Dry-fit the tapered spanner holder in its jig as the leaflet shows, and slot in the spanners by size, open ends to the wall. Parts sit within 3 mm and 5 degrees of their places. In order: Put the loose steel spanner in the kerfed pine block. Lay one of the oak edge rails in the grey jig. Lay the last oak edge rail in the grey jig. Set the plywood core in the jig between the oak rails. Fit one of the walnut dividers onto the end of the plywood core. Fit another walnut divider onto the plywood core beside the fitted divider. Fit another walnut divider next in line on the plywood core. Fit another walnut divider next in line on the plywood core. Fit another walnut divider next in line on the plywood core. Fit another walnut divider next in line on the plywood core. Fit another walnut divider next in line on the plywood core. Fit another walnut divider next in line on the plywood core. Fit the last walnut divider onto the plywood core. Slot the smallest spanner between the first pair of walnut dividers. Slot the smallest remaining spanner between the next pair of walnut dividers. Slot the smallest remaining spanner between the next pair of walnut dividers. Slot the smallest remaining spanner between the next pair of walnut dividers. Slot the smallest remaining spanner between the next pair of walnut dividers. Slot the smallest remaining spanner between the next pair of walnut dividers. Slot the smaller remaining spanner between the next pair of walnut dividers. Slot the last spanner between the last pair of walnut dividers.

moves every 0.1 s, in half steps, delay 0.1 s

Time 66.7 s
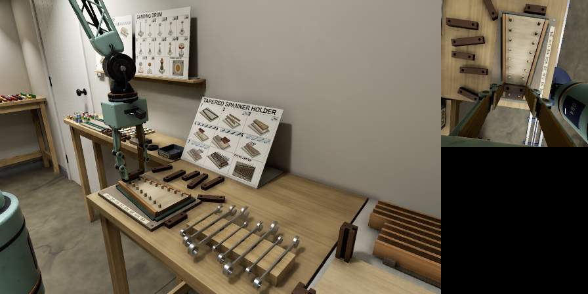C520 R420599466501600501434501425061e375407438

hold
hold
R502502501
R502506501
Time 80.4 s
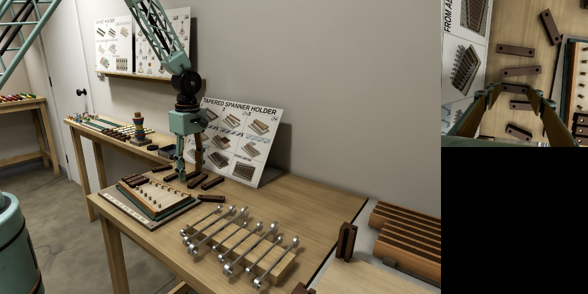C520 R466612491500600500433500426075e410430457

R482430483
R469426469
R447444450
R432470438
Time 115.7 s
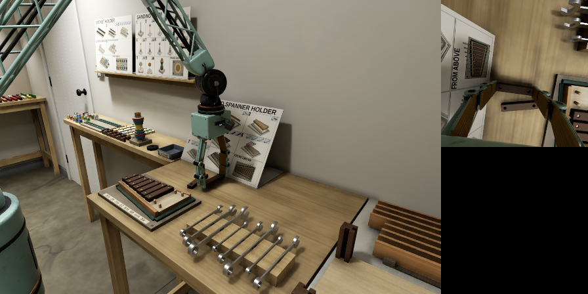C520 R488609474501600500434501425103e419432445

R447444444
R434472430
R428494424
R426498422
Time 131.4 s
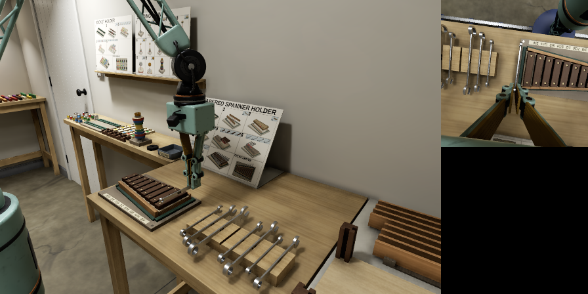C520 R473596439501600497425502566004e403417425

R415500576
R415500574503500505500
R413500574
R415500574
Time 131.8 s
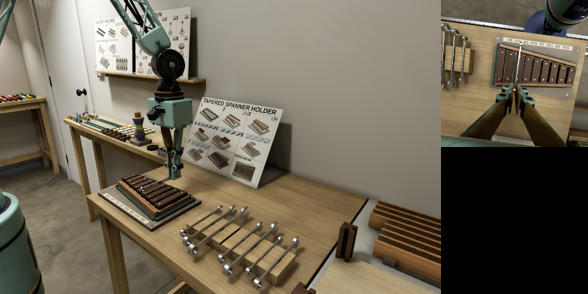C520 R455596455500600496425503566004e394414433

R415502574501498504500
R415504574500500506500
R418504573
R424508566502500507500
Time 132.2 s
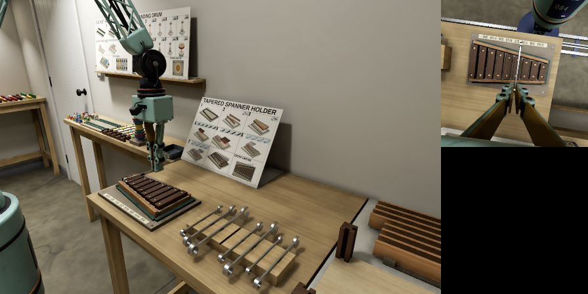C520 R438596470500600495425503566004e384412442

R453522543
R481532517
R499526502
R501514498
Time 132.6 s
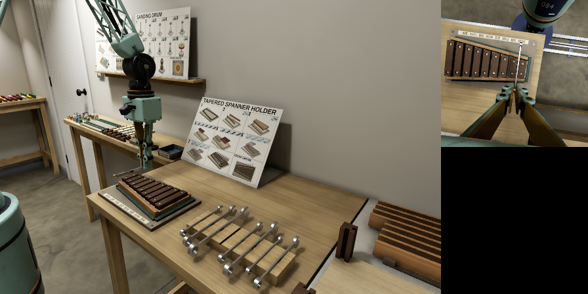C520 R427600480498600494424502565004e382413449

hold
R500502500
hold
hold
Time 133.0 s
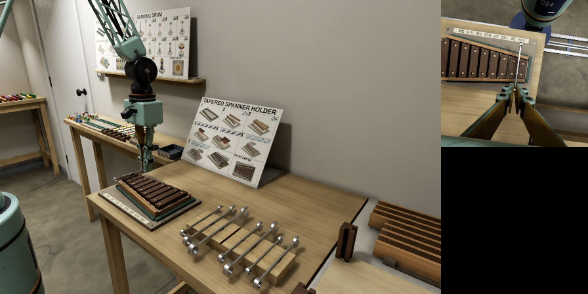C520 R427602479497600496425500566004e384414449

R499502502
R499504502
R499508502
R500512500
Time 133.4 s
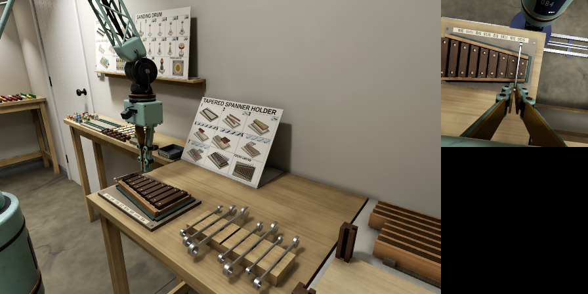C520 R427602480497600496425500566004e385414450

R500512500502500499500
R501510498505500495500
R501508498505500495500
R500508500505500495500
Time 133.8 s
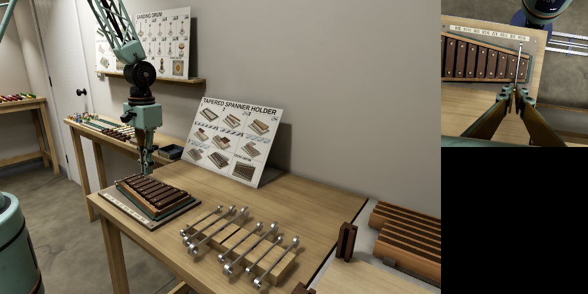C520 R427605480498600498425500566004e386415450

hold
hold
hold
hold
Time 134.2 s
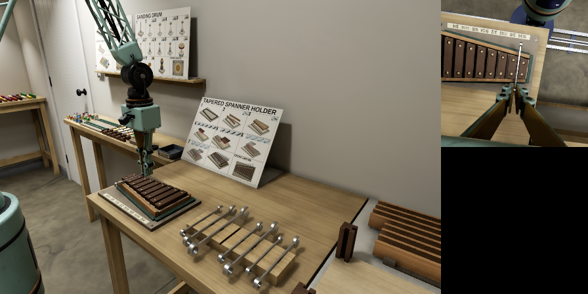C520 R427605480500600499425500566004e386414450

R500500500501500498510
R500500500501500498503
hold
hold
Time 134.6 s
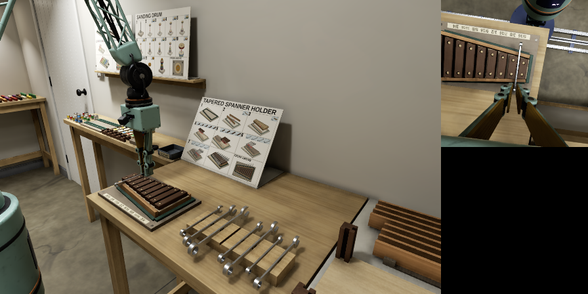C520 R427605480501600500425501566010e385414450

hold
hold
hold
R500474500
R505450495
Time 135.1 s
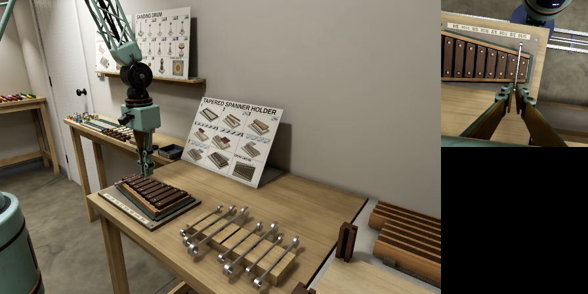C520 R427605479500600500425501566008e385414450

R528438474
R556450453499500502507
R576468434
R585482426
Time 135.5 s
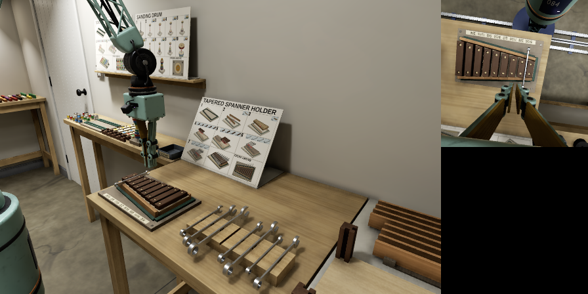C520 R435594473500600500424500565008e380410441

R587496424
R588500423
R588502423
R588504423
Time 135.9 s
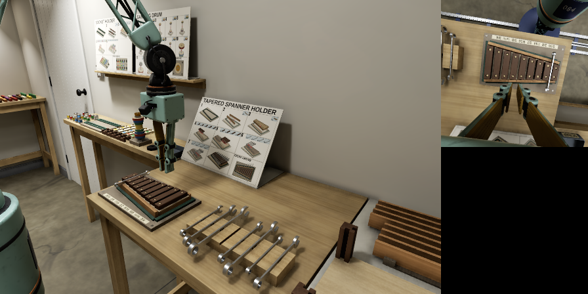C520 R452592458498600501424498565015e388411432

R588502423
R588502423
R588502423
R588502423
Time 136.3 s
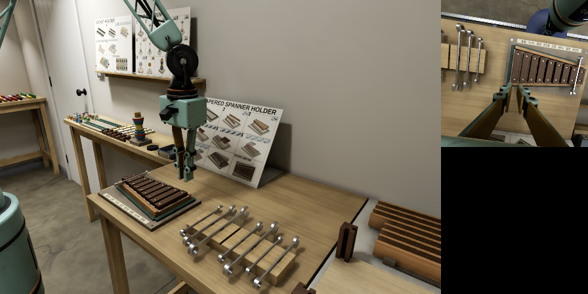C520 R470592442498600501424498565015e399415425

R588502423
R588502423
R587502425
R587502425
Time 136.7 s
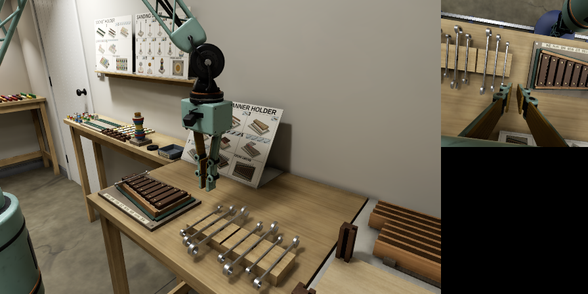C520 R488592427498600501424498566015e409420417

R588502423
R588504423
R588504423
R588502423
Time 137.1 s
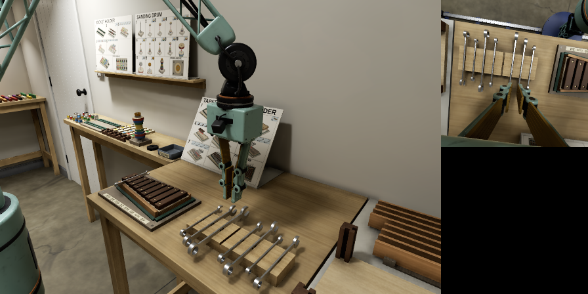C520 R506592412498600501424498566015e419426409

R588502423
R588506423
R585510426
R579516433
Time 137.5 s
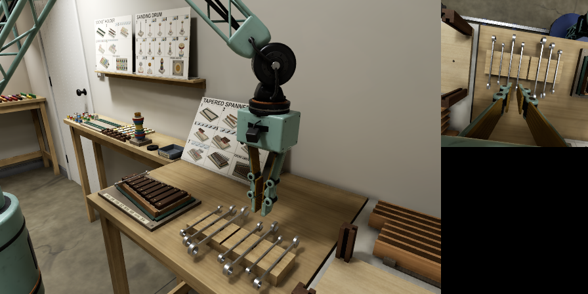C520 R523593396498600501425498566015e430435401

R550528456499502496500
R519536483
R502524499
R500510500
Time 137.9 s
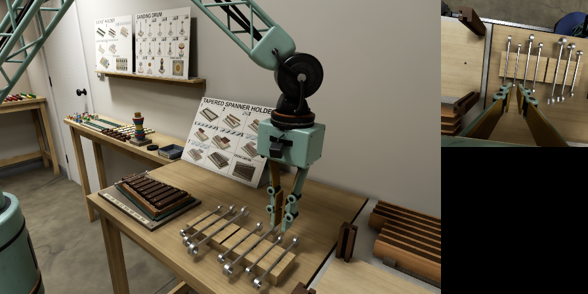C520 R532598389499600501425498566015e438443396

hold
hold
R500512500498500499500
R500524500
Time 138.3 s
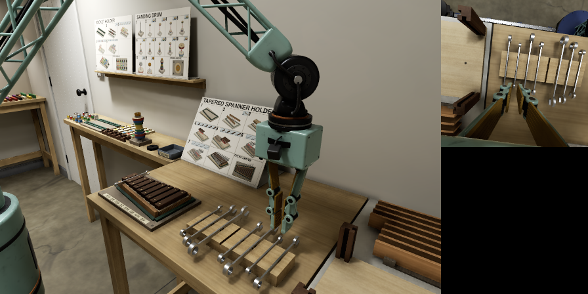C520 R532598389500600500425500566015e438442396

R500538500498500499500
R501542498
R500538500
R500530500
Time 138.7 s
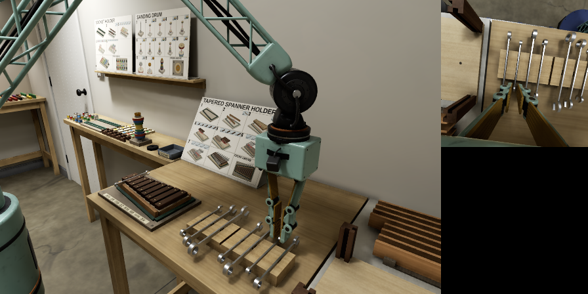C520 R532606389500600499425500566015e441445396

R500516500
hold
R500500500
R500500500501500498485
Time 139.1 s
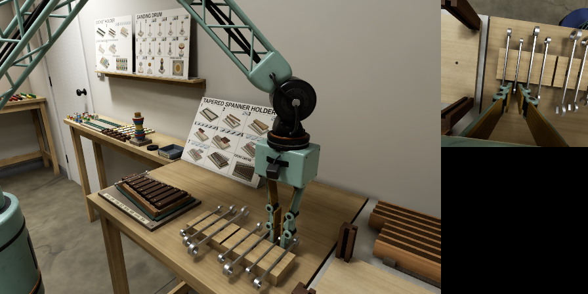C520 R532609389500600499425501566015e443447396

hold
hold
hold
hold
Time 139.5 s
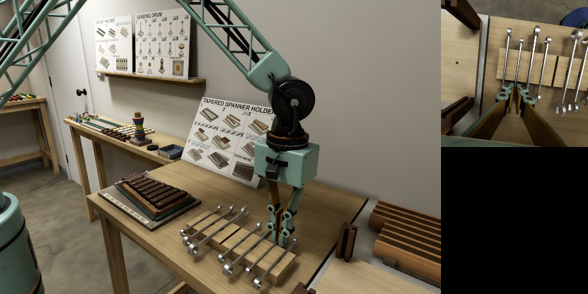C520 R532609389501600499425501566005e442447396

hold
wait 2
R500472500
R495446503
R473432522
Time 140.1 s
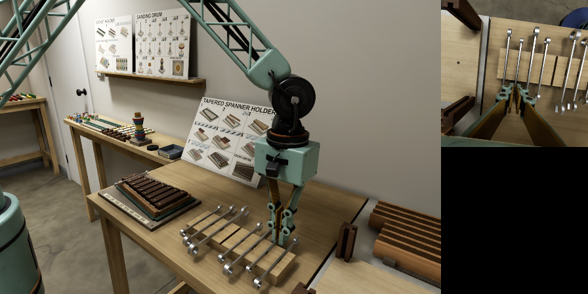C520 R532606389501600499425501566005e442446396

R450446544499500502500
R428468565
R417484575
R414498578499498504500
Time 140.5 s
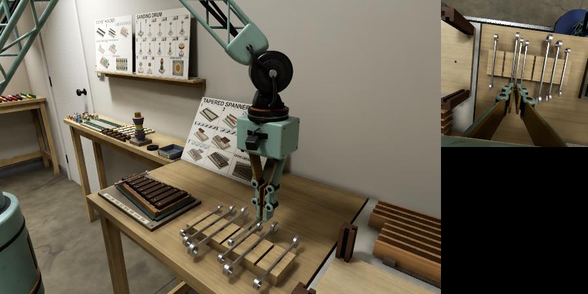C520 R521596398502600499425502566005e431436401

R412498577
R412498579500500506500
R412498579
R412500577
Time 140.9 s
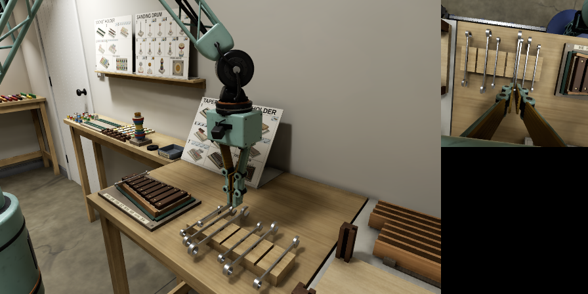C520 R503596414502600497425503566005e421427410

R412500577
R412500579501500504500
R412500579
R412500579
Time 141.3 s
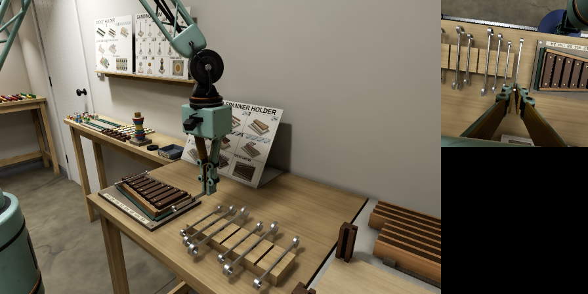C520 R485596430501600497425503566005e411421419

R412500579
R414500578502500507500
R412500577
R414500580
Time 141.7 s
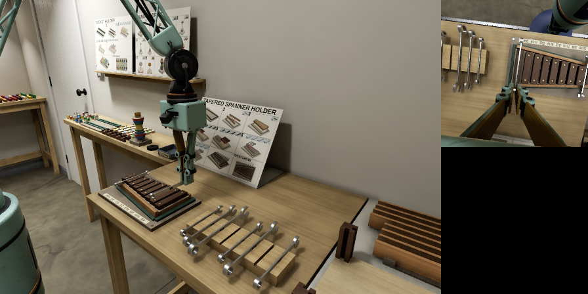C520 R466596446500600496425503566005e401416428

R412500579501500504500
R412502579
R412502577
R415508576503500505500
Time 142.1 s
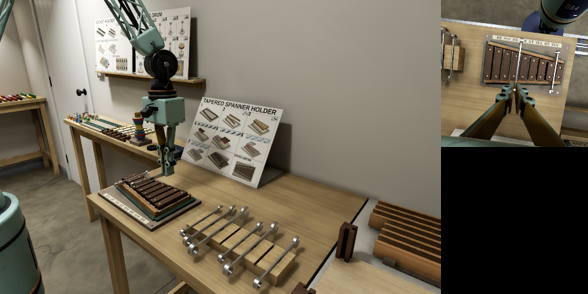C520 R448596463500600494425504566005e391413437

R420516571
R444522553
R467524528
R489522511
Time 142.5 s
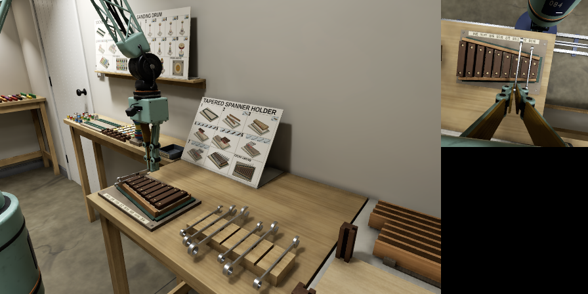C520 R434599475500600494425504566005e385413446

R499514504
hold
hold
hold
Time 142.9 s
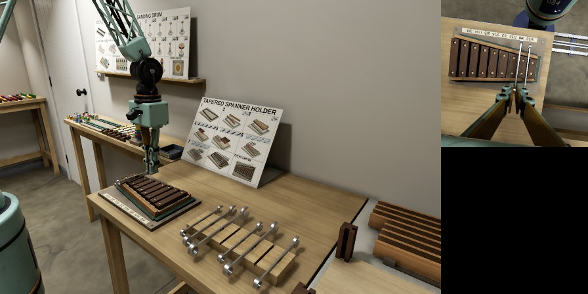C520 R433602476498600496425501566005e387414447

R500502500
R500504500
R500508500498500501500
R500512500
R499512502502500499500
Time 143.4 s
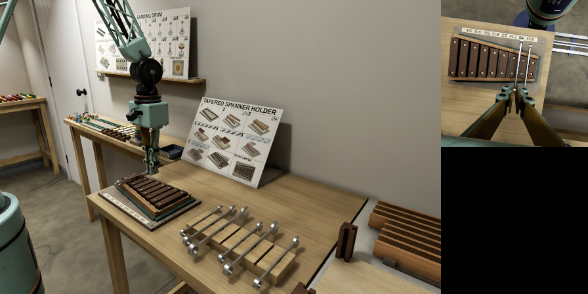C520 R433602476498600496425501566005e388415448

R500510500505500497500
R499508498505500495500
R499508498505500495500
R498504499
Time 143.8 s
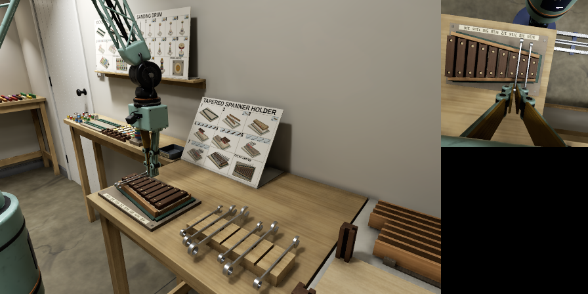C520 R433605476499600498425501566005e389415448

hold
hold
R500500500500500500510
R500500500500500500504
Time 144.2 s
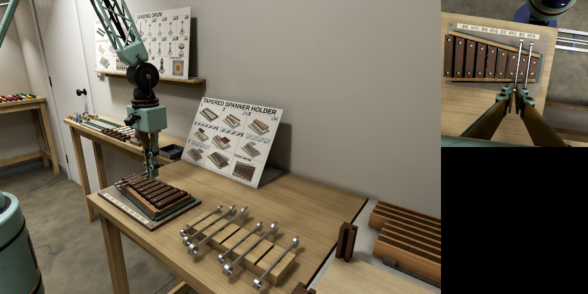C520 R433605476500600499425501566005e389415448

hold
hold
hold
hold
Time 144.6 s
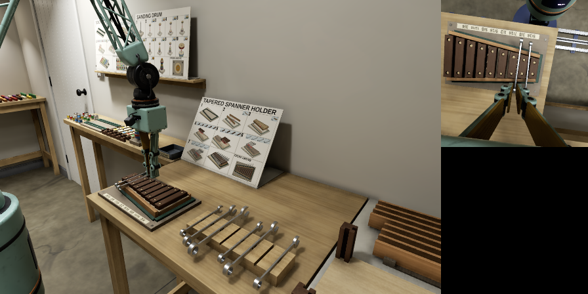C520 R433605476500600499425501566010e389415448

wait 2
R500474500
R503446497
R523432477
R551446458500500500505
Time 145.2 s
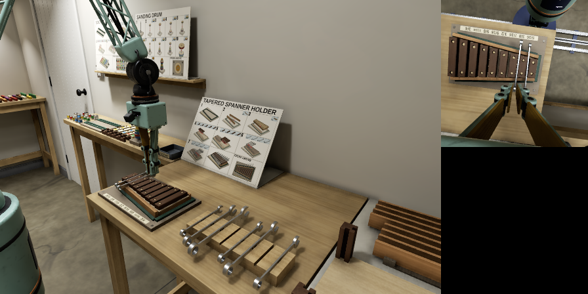C520 R433600475501600499425501566010e385412445

R573468439
R584486428
R592498424
R592502422
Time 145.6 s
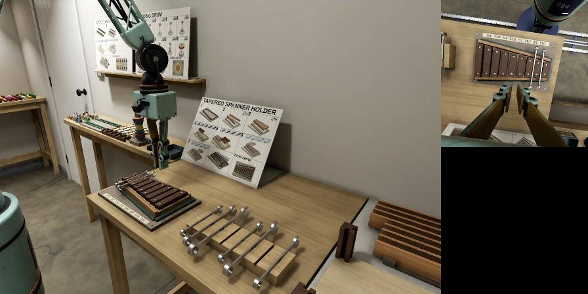C520 R446592465500600500425500566015e385411435

R590502423
R590502421497500497500
R590502421
R592502422
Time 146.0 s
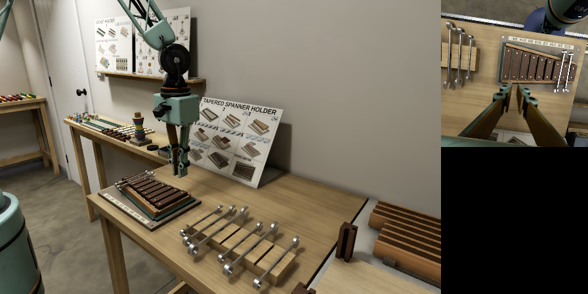C520 R465592449499600501425498566015e396414427

R592502422
R590504421
R588508423
R582514429
